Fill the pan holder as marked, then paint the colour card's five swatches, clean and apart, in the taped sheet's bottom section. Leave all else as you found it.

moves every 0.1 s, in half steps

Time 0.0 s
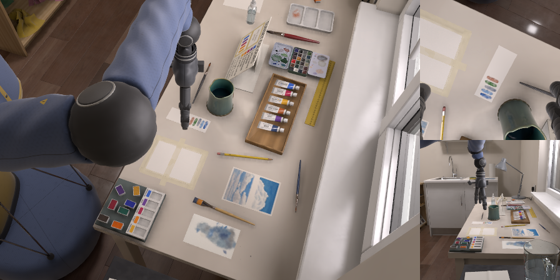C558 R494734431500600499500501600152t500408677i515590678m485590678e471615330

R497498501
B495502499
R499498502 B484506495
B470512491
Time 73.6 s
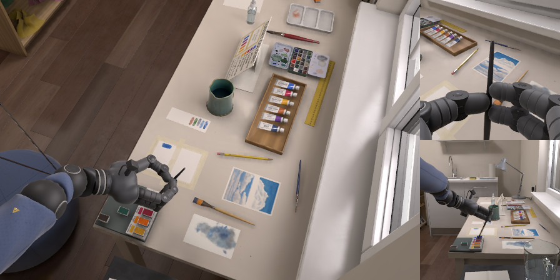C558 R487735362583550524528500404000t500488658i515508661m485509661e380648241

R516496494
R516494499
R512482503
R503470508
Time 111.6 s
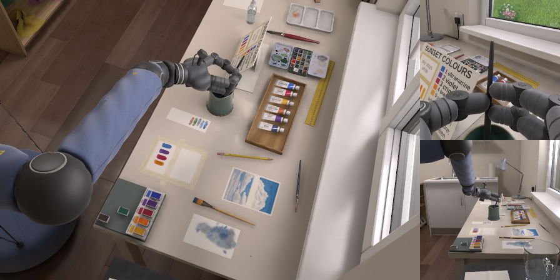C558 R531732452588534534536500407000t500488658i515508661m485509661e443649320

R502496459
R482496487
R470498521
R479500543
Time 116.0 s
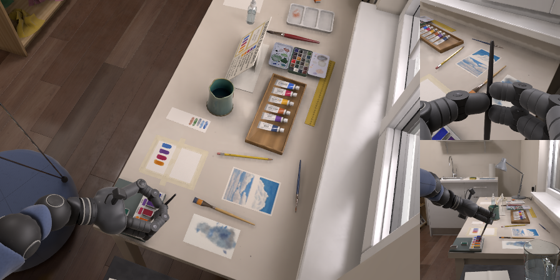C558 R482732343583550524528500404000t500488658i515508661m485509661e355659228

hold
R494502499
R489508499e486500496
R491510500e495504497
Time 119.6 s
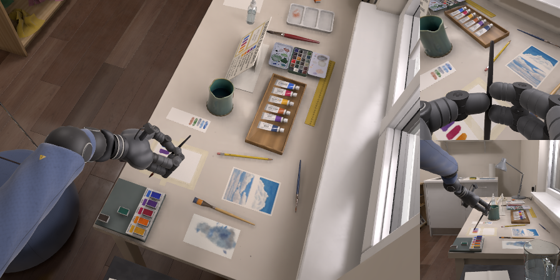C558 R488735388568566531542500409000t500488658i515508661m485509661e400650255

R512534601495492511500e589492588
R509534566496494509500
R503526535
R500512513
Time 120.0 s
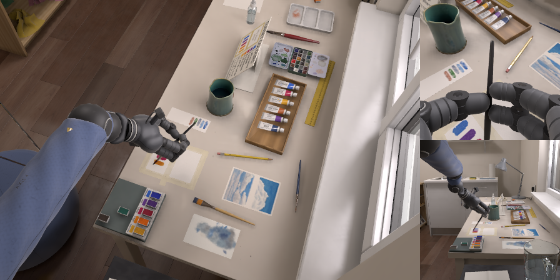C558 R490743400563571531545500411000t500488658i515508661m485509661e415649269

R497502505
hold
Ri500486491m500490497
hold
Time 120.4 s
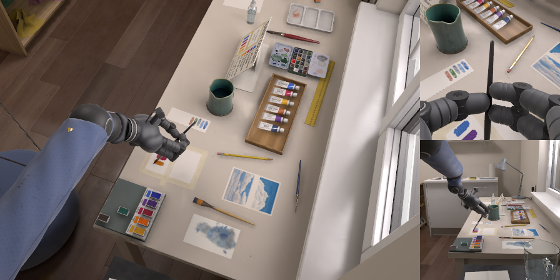C558 R490743401563571532545500411000t500488658i515508661m485509661e415649270

R499502502
R498506499
R498508499
R497508501
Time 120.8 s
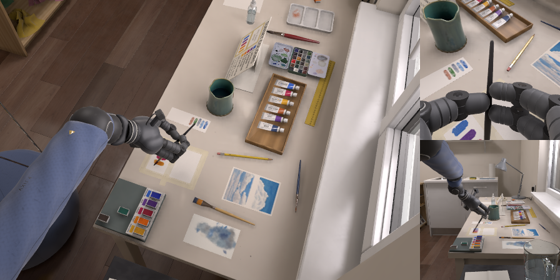C558 R490744400564570532545500411000t500488658i515508661m485509661e415650270

R498508504
R498508504
R502504501
R505500498
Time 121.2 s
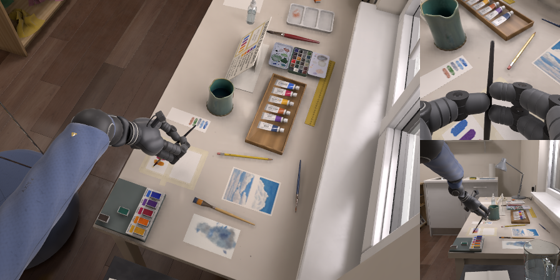C558 R490746400563571531545500411000t500488658i515508661m485509661e415652270

R512498497
R520498494
R525498494
R522498495
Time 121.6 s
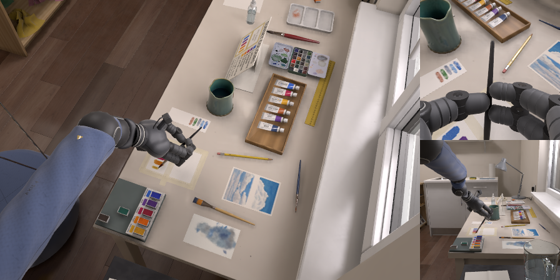C558 R495746399563571531545500410000t500488658i515508661m485509661e415652269

R512498494
R499498493
R487498498
R478498505e495496496
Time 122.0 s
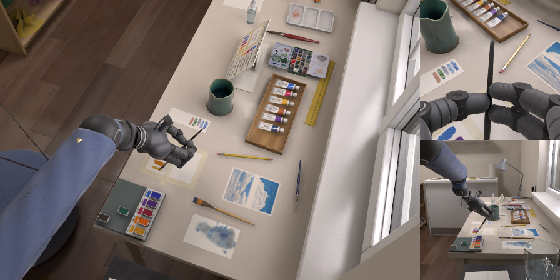C558 R495746398563571532545500411000t500488658i515508661m485509661e414653268

R475498510e495496496
R477498511
R481500508
R484496506
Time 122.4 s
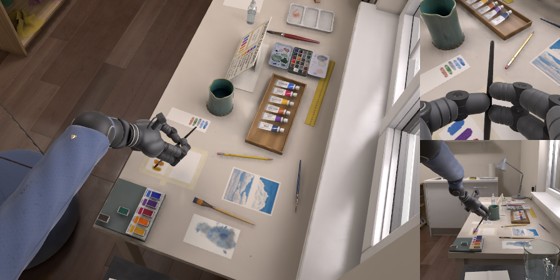C558 R490746399563571531545500411000t500488658i515508661m485509661e415651269

R492484507
R499470511
R513456524503500495500
R527450541504502491500
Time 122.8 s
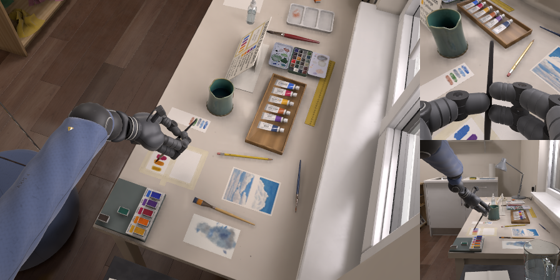C558 R492740402565569532545500411000t500488658i515508661m485509661e415649270

R542442557506504487500
R551432570507504486500e535476552
R554424577508504484500e537476557
R554424578506504483500e535482556
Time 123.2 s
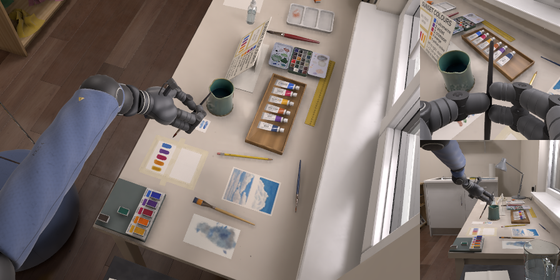C558 R503726417572560533542500409000t500488658i515508661m485509661e423644281

R555428579507504481500e536490559
R558432583509504482500e535494561
R561444586509504480500e539504567
R563458592510504478500
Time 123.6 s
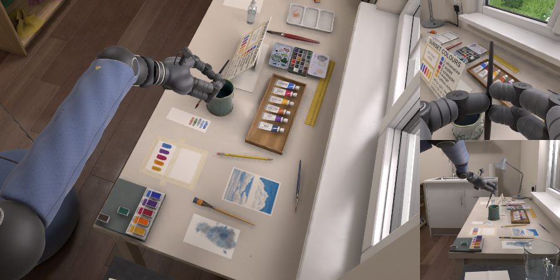C558 R517713435581548534539500408000t500488658i515508661m485509661e431641296

R563472592510504478500
R558484587509504480500
R545490568508504484500
R528492544503504488500
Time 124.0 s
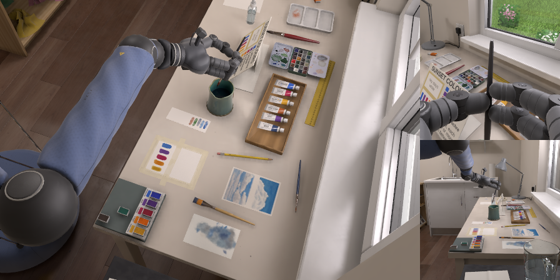C558 R529709451587537534536500407000t500488658i515508661m485509661e439646311

R512494521502502492500
R501498507502500496500
R497500501
hold
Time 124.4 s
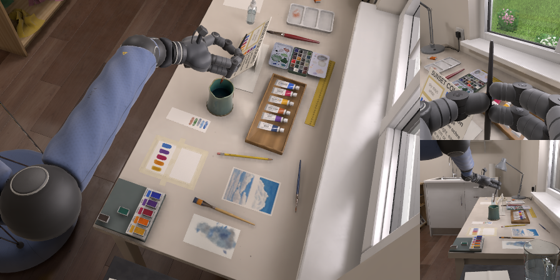C558 R530709452588534534536500407000t500488658i515508661m485509661e440647313

R498498504
hold
R496510503
R496534503
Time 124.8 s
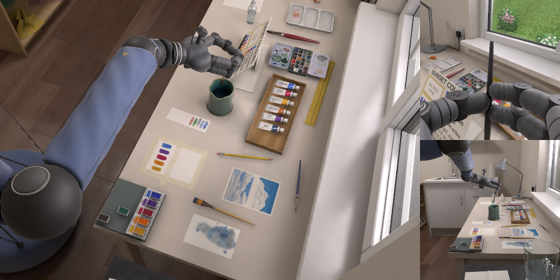C558 R530711452588534534536500407000t500488658i515508661m485509661e440647314

R495560502
R493578501
R489580499
R482566496
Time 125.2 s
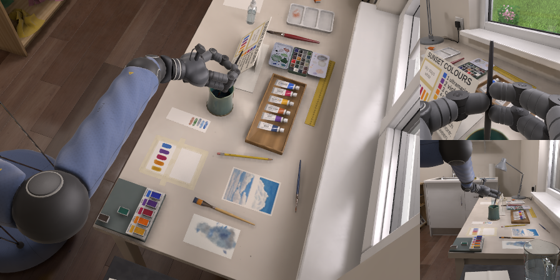C558 R529727452588534534536500407000t500488658i515508661m485509661e442654315

R480542504
R488520525
R505502531
R522496504
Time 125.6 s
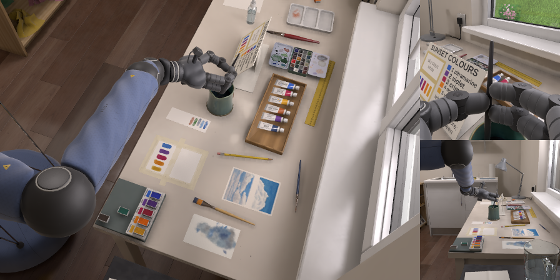C558 R528731456588534534536500407000t500488658i515508661m485509661e443657318

R524496474
R510496456
R493496468
R476498500
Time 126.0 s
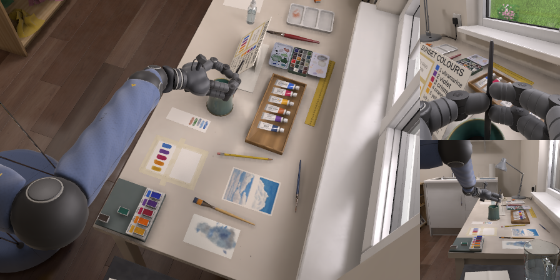C558 R529731449588534534536500407000t500488658i515508661m485509661e441656312

R474500532
R487498547
R503498537
R521496503
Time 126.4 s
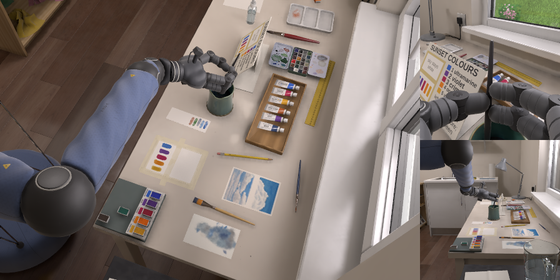C558 R528731456588534534536500407000t500488658i515508661m485509661e443657318

R522496473
R512496457
R493498468
R475498501
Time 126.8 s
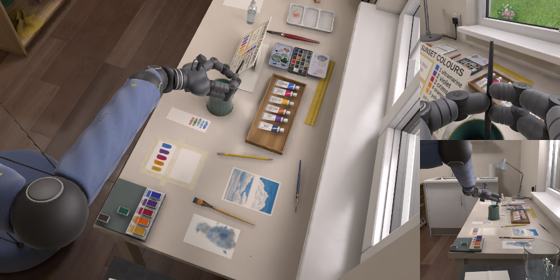C558 R529731449588534534536500407000t500488658i515508661m485509661e441655313

R472498531
R485498546
R503498535
R521498503
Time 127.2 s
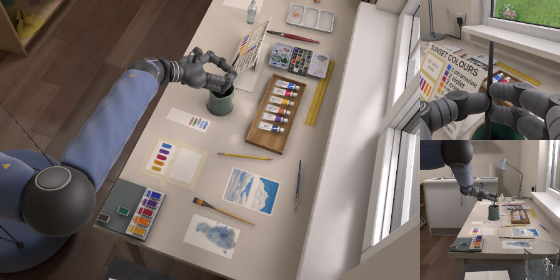C558 R528731455588534534536500407000t500488658i515508661m485509661e443657318

R522480482
R505448485
R494420495
R495410502
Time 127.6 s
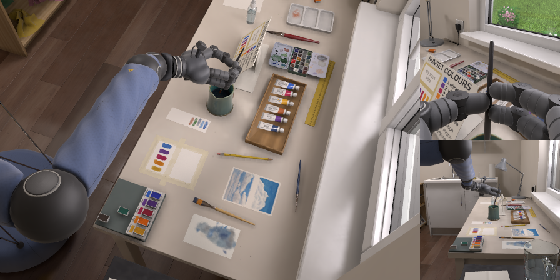C558 R530720452588534534536500407000t500488658i515508661m485509661e441652314

R499418506499502502500
R498440510499508506500
R492468512498518513500e515484553
R489488515496526518500e520468589
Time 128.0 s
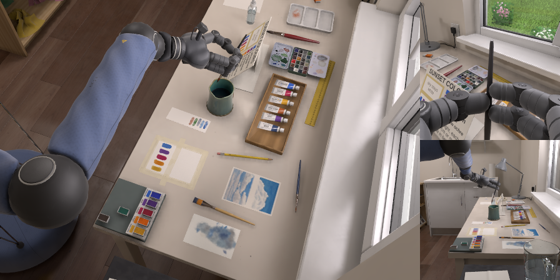C558 R529710454588540527529502404000t500488658i515508661m485509661e442647319

R485496517495530520500e519452613
R483502516496534522500e515444627
R481504517498540528500e514458639
R479508521498548532500e511476654
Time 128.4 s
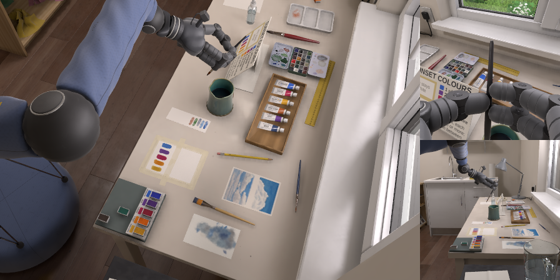C558 R526711456583555506504504400000t500488658i515508661m485509661e445637343

R476514522499552535500e500466659
R475518524503552537500e480428659
R475516521505552536500e465412649
R475518521510556536500e460430640
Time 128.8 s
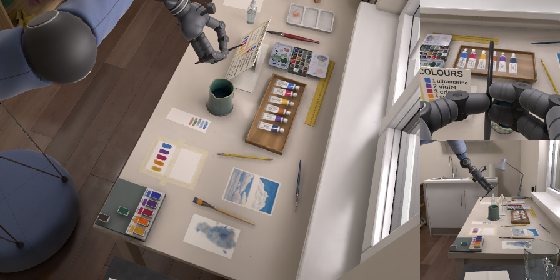C558 R521715459564574480466504406000t500488658i515508661m485509661e442623373

R475524521515562538500e464462631
R475530521521564539500e472486611
R475534521526564539500e476496588
R474538518530564534500e483502563
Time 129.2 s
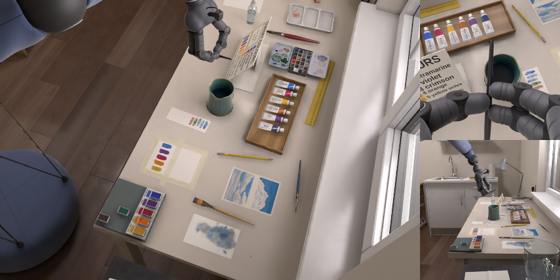C558 R515723464529592472426503433000t500488658i515508661m485509661e435617396

R472538518533564529500e492504536
R470550517533566524500e506518507
R467566518531568519500e519536483
R465586517526570515500e537566460
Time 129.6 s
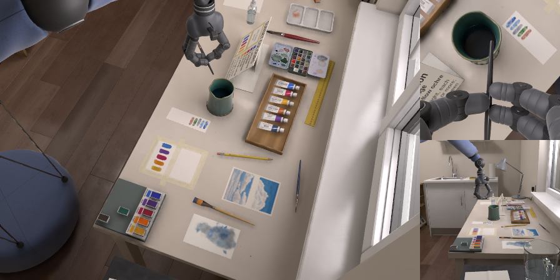C558 R508736468504599486402501478000t500488658i515508661m485509661e435619399

R465598517524572511500e547592443
R468606516520568509500e547604443
R469608514514562509500
R477586511508544506500
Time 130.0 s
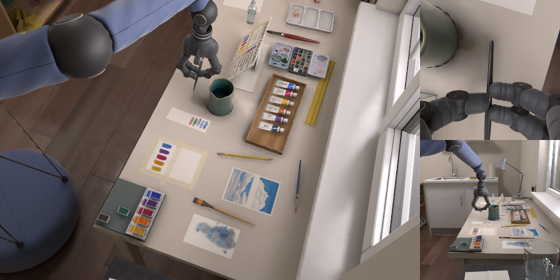C558 R502758472494600498403494525000t500488658i515508661m485509661e444638389

R486562507505524503500
R494536504502510501500
R497522501
R498512499
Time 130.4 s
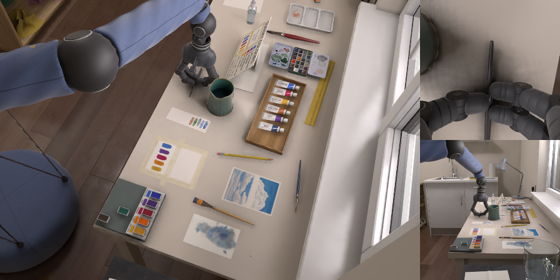C558 R501766472493600500405493532000t500488658i515508661m485509661e446647387

R498508499
R498504499
hold
hold
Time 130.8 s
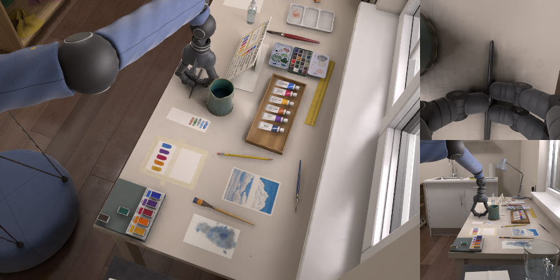C558 R501767472493600500405493532000t500488658i515508661m485509661e446648386

R497500501500500500500t500513491i500491495m500493498
Rt500503498i500498499m500498500
Rt500499500i500501500m500501500
Rt500498500i500503500m500503500
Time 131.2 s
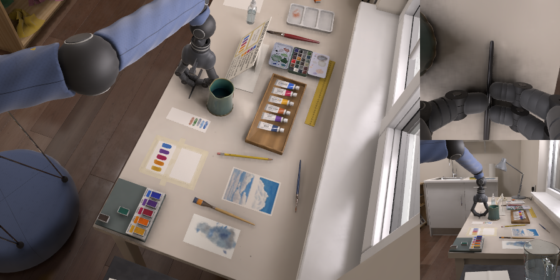C558 R501767472493600501405493532000t500487659i515509661m485510661e446648386

Rt500497499i500504500m500504500
Rt500495500i500507500m500506500
Rt500487501i500511499m500512499
Rt500487501m500511499
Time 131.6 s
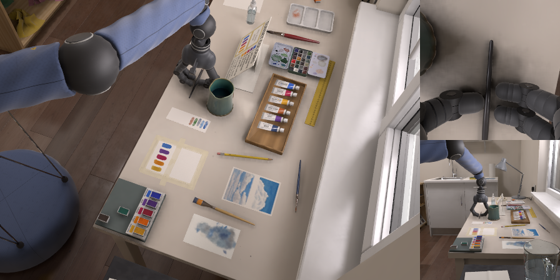C558 R501767472493600500405493532017t500479658i515518660m485519660e446648386

Rt500489501m500506499
hold
R500494500t500492500i500505500m500504500
R500474500t500492500i500505500
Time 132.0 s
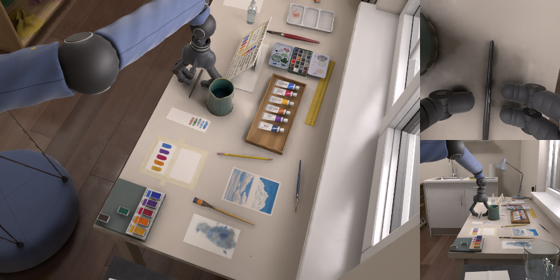C558 R501766472493600500405493532033t500469658i515523660m485524660e446648386

R497448501t500497500
R497414501t500504500
R497392501t500499500i500508500m500507500e482426505
R497382501i500507500e473406514
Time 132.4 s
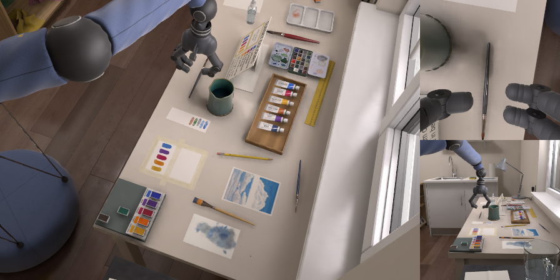C558 R501748472493600501405493532039t500468658i515529660m485529660e444637385

R497390501e468406520
R497418501e473428520
R497448501e482460514
R500478500
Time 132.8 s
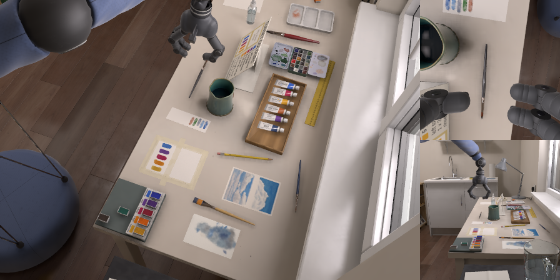C558 R500732472493600500405493532045t500465658i515533660m485533660e439620387

R500494500
hold
hold
hold
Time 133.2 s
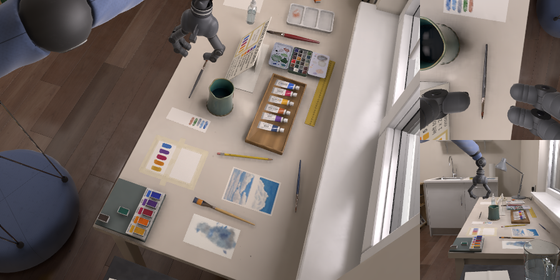C558 R501733472493600500405493532045t500465658i515533660m485533660e439620388

hold
hold
R498498499
hold
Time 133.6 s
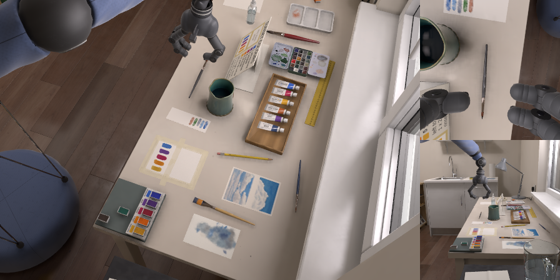C558 R501733472493600500405493532045t500465658i515533660m485533660e439620388

hold
hold
hold
hold
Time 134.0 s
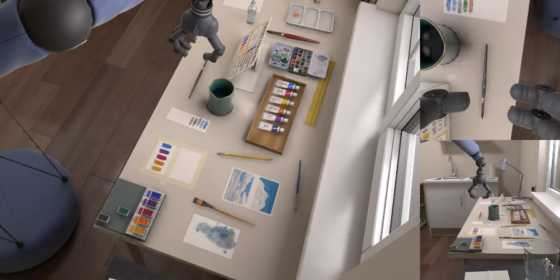C558 R501733472493600500405493532045t500465658i515533660m485533660e439620387

hold
hold
hold
hold
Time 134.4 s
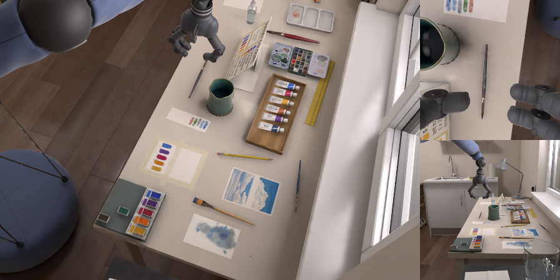C558 R501732472493600500405493532045t500465658i515533660m485533660e439620387

hold
hold
hold
hold
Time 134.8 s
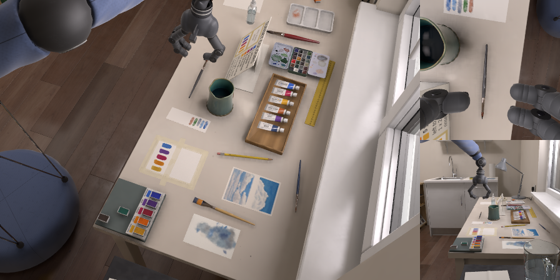C558 R501733472493600500405493532045t500465658i515533660m485533660e439620387

hold
hold
hold
hold
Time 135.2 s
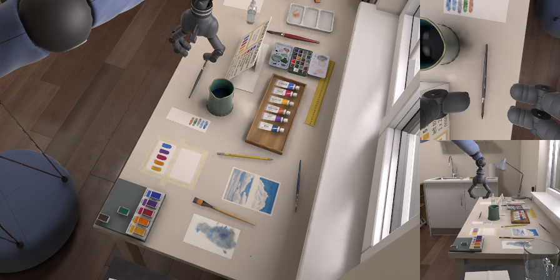C558 R501733472493600500405493532045t500465658i515533660m485533660e439620387

done
